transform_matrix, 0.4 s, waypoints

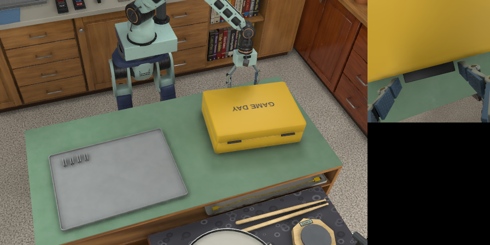R 445 372 981, 21 -3 -98, -14 -99 0, 117. Base. Camera 1693 -385 2294, -63 24 -74, 33 94 2
matrix: 0.968 -0.139 0.211 0.445 -0.135 -0.990 -0.033 0.372 0.214 0.003 -0.977 0.981; gripper: 0.117
base: 0.000 0.000 0.000

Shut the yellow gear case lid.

matrix: 0.968 -0.140 0.210 0.446 -0.137 -0.990 -0.032 0.370 0.212 0.002 -0.977 0.983; gripper: 0.126
